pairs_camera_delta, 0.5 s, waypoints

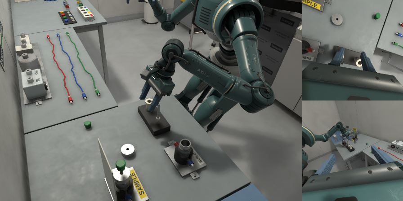R -49 -471 1086, -3 77 -64, -100 -6 -2, 110. L -13 5 804, -38 75 55, -51 -66 55, 50. Base. Camera 650, 2 -76 -65

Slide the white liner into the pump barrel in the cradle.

R: position x=+0 y=+0 z=+0 | L: position x=-20 y=-55 z=+47 rotation rx=-2.0 ry=+2.2 rz=-0.9 | base forward=+0 left=+0 turn_left=+0.0
